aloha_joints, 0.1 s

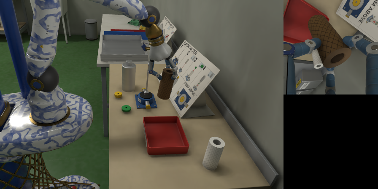R joints 13 8 14 106 -2 45 0, 545 2 273, 37 1 -93, 93 3 37, 49, tips 0 -28 144, 29 16 146, -32 17 146. Torso joints 564. Base. Camera 271 -787 691, 18 82 -54, 98 -18 6
[0.226, 0.137, 0.245, 1.849, -0.034, 0.782, -0.001, 0.34, 0.000, -0.028, 0.144, 0.029, 0.016, 0.146, -0.032, 0.017, 0.146, 0.564, 0.000, 0.000, 0.000]

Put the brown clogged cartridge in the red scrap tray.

[0.273, 0.167, 0.182, 1.953, -0.054, 0.640, 0.032, 0.24, 0.000, -0.008, 0.135, -0.012, 0.003, 0.122, 0.010, -0.001, 0.123, 0.564, 0.000, 0.000, 0.000]
